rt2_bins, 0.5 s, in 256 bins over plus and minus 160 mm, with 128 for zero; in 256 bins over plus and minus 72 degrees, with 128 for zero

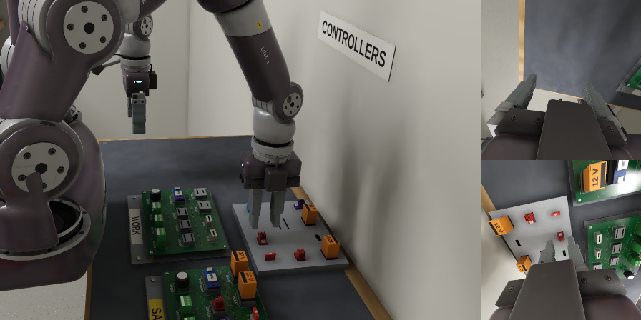R 419 -62 65, -1 0 -100, -100 8 1, 28. L 245 357 97, -1 0 -100, 0 -100 0, 94. Base. Camera 126 -764 540, 29 85 -43, 95 -29 7

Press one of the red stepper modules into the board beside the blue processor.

0 128 129 107 128 128 128 179 128 128 128 128 128 128 0 128 128 128
